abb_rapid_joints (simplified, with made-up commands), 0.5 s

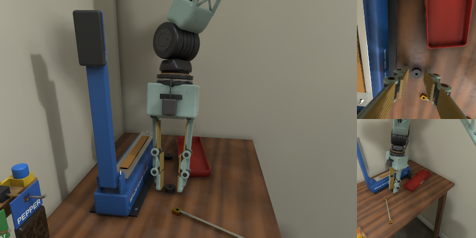R joints 16 51 101 24 33 -125, 795 -145 33, 1 22 -97, -100 3 0, 40. Torso joints 160. Camera 692 451 400, 13 -94 -32, -99 -14 1
MoveAbsJ [16.2,51.4,101.1,23.6,33.0,-125.0], v10, fine, tool0;
g_MoveTo 40.4;
Set_torso [160.4];

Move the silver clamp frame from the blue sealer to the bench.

MoveAbsJ [15.8,49.8,100.8,20.8,34.2,-121.8], v50, fine, tool0;
g_MoveTo 64.5;
